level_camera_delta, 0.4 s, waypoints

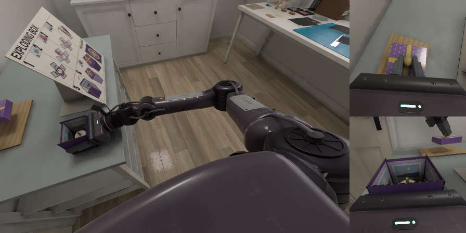R -359 414 199, -91 14 -38, -39 0 92, 89. L -680 360 281, -38 74 55, 82 -1 57, 20. Base. Camera 455, 0 82 57, 100 0 0

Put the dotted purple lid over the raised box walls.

R500501501500500500496 L565449487499500501494 B500500500
